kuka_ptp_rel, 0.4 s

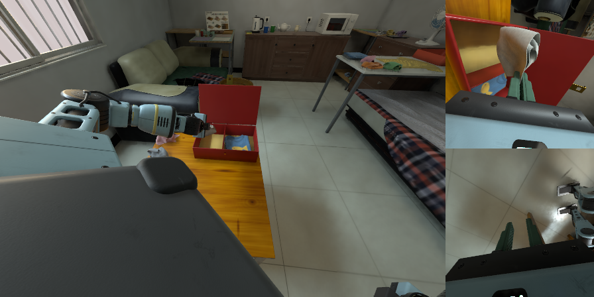R joints 117 41 -115 107 77 -64 -19, 463 -202 678, 0 1 -100, -100 2 0, 27. L joints 80 82 -76 99 15 -48 5, 541 620 754, 65 49 -59, 46 36 81, 4. Torso joints 331. Base. Head 50 45. Camera 191 62 1234, 46 54 -71, 77 -64 0

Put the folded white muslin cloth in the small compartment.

L: PTP_REL {A1 7.15, A2 -6.98, A3 -4.40, A4 -12.74, A5 5.42, A6 3.93, A7 -6.74}
L: GRIP(6.4)
